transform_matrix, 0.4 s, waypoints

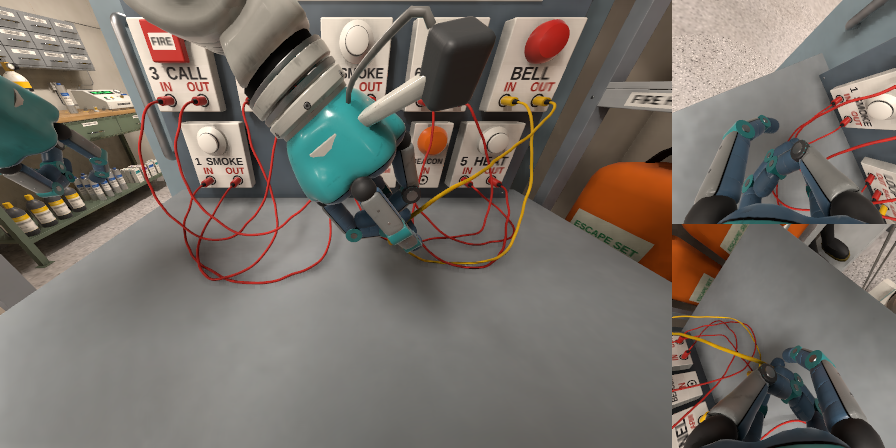R 334 -65 132, 0 -63 -77, 1 77 -63, 0, tips 0 23 79, 7 0 123, 0 -6 96, -8 0 124. L 436 326 148, 59 23 -78, 72 29 63, 0, tips 0 -24 80, 17 0 124, 0 5 96, -17 0 124. Base. Head 0 32. Camera 166 0 246, 85 0 -53, 0 -100 0
right matrix: -1.000 0.009 0.002 0.334 0.006 0.775 -0.632 -0.065 -0.007 -0.632 -0.775 0.132; gripper: 0.000; thumb: 0.000 0.023 0.079; index: 0.007 0.000 0.123; middle: 0.000 -0.006 0.096; ring: -0.008 0.000 0.124
left matrix: -0.368 0.720 0.588 0.436 0.930 0.288 0.229 0.326 -0.005 0.631 -0.776 0.148; gripper: 0.000; thumb: 0.000 -0.024 0.080; index: 0.017 0.000 0.124; middle: 0.000 0.005 0.096; ring: -0.017 0.000 0.124
base: 0.000 0.000 0.000
head: 0.000 0.556

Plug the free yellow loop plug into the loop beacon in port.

right matrix: -1.000 0.010 0.001 0.319 0.007 0.774 -0.634 -0.094 -0.007 -0.634 -0.774 0.154; thumb: 0.000 0.023 0.085; middle: 0.000 -0.012 0.086; ring: -0.006 0.000 0.123
left thumb: 0.000 -0.023 0.084; middle: 0.000 0.012 0.086
